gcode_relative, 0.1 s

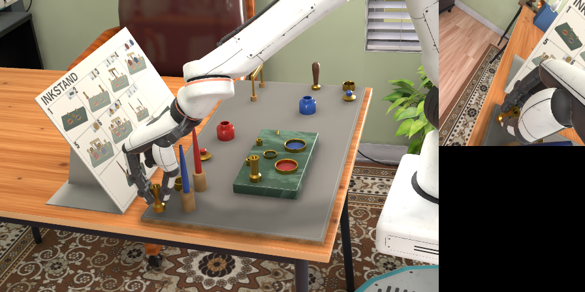R 604 311 805, 0 0 -100, 100 -1 0, 6, tips 21 52 176, 34 77 178, 9 81 178, -14 57 87, -30 57 78. Camera -6 1199 1513, 40 -77 -50, -91 -41 -8

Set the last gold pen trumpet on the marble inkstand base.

G91 G1 X0.2 Y0.0 Z22.7 A0.0 B0.0 C0.0 S0.0
M100 (ring) 0.1 0.5 -1.3
M100 (little) -0.4 0.3 -1.1
